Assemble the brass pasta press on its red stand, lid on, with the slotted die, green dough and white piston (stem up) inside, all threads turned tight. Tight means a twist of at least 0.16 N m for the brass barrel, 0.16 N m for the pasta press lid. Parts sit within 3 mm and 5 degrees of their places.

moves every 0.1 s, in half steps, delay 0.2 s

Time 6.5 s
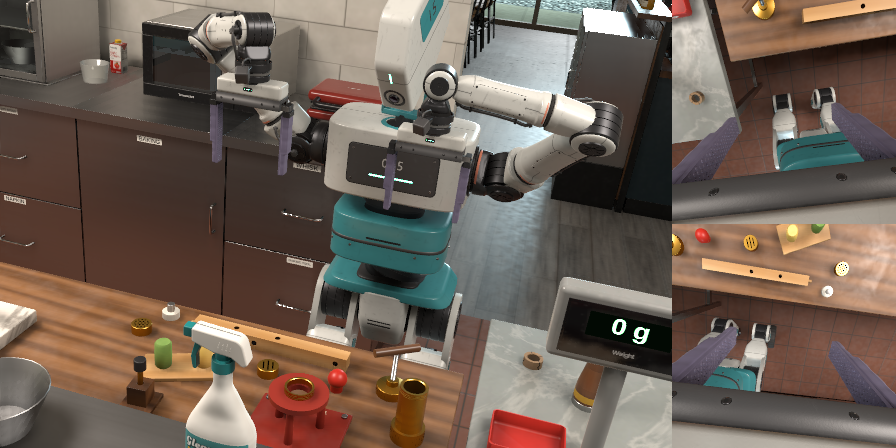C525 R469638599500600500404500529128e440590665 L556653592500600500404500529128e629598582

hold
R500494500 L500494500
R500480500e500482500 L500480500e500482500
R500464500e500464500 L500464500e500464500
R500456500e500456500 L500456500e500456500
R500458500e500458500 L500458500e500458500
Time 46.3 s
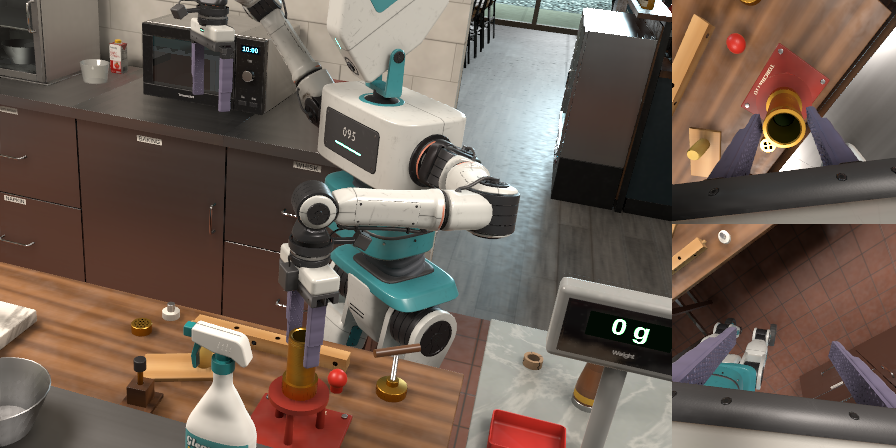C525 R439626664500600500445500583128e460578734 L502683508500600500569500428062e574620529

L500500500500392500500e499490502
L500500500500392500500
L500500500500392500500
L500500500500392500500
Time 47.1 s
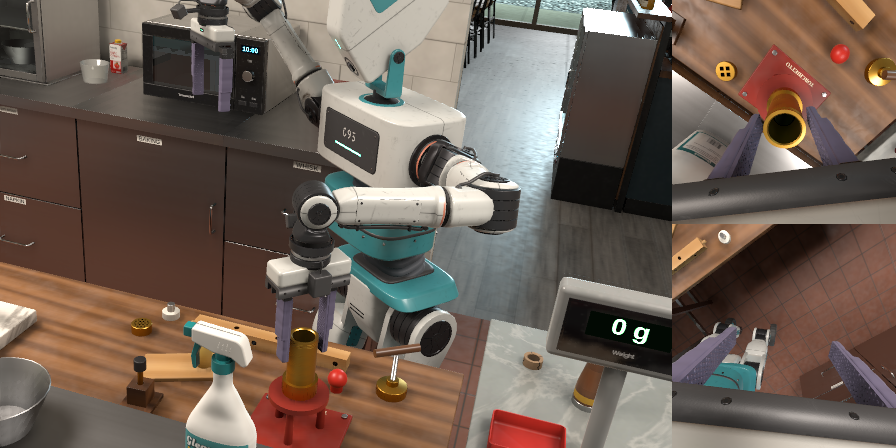C525 R439626664500600500445500583128e460578734 L502683508499600500566500575062e574619530

L500500500500400500460
L500500500501436498460
L500500500500476500460
hold
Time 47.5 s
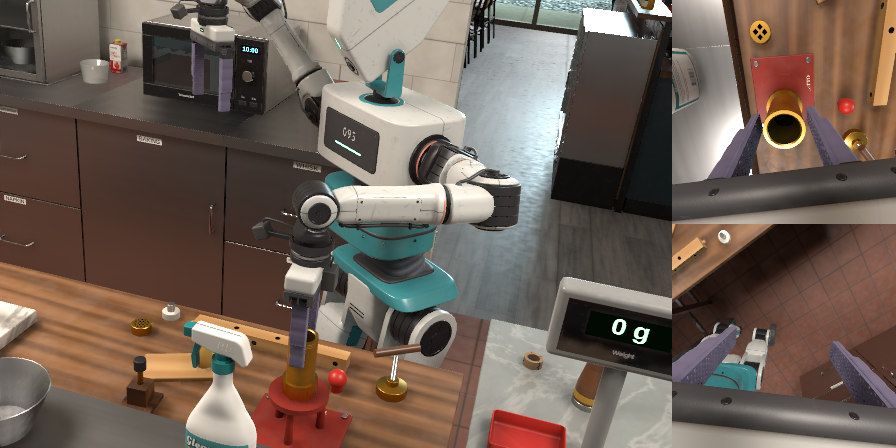C525 R439626664500600500445500583128e460578734 L502683508500600500506500600062e574617530

L501500498500500500460
L501500498500502500490
L501500498500502500490
L501500498500500500490
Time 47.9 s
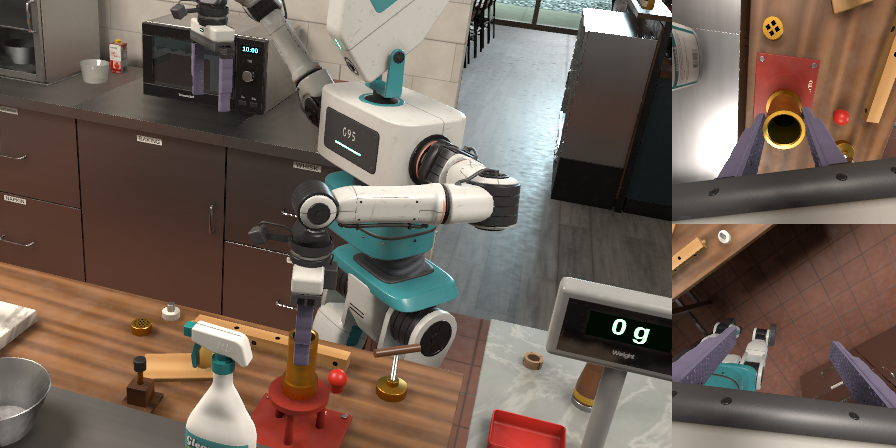C525 R439626664500600500445500583128e460578734 L502683508500600500501500600048e574617530

hold
hold
L501500498500546500500
L501500498500592500500
L501500498500608500500
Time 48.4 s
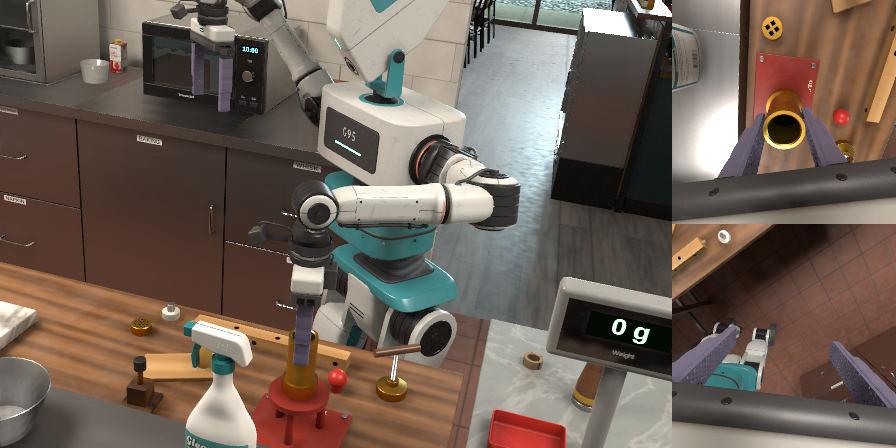C525 R439626664500600500445500583128e460578734 L502683508500600500516500599048e574618530

L501500498500608500500e500500500
L501500498500608500500
L501500498500610500500
L501500498500610500500
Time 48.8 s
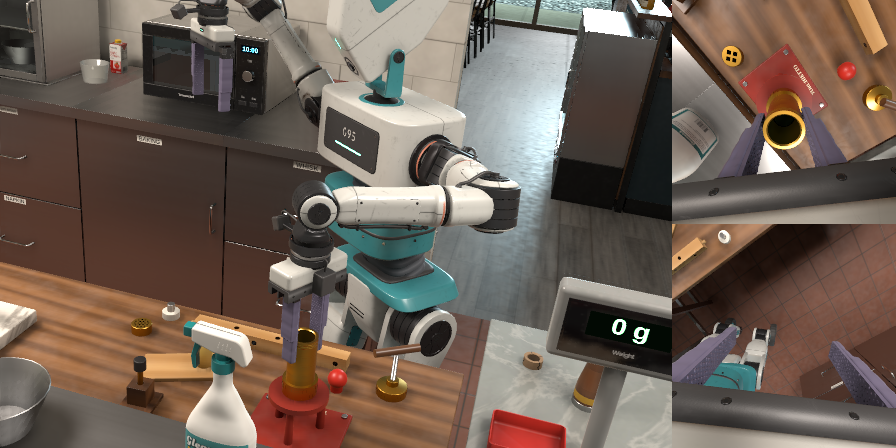C525 R439626664500600500445500583128e460578734 L502683509500600500583500556048e574618530

L499500497500610500500
L499500497500610500500e496498500
L499500497500610500500
L499500497500610500500
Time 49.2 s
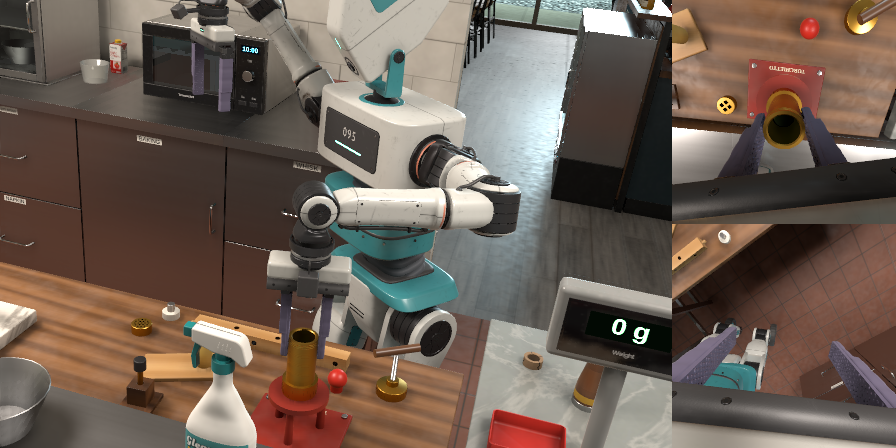C525 R440626664500600500445500583128e460578734 L502683509500600500594500467048e574619530

L499500497500610500500
L497500497500610500500
L497500497500608500500e496498500
L496500498500608500500
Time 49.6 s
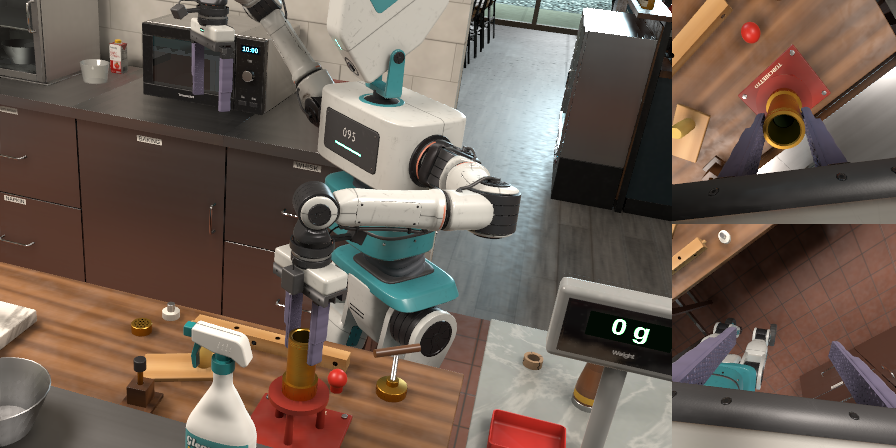C525 R440626664500600500445500583128e460578733 L502683508500600500540500408048e574621529

L496500498500610500500
L496500498500610500500
L496500498500610500500
L496500498500610500500e502500501
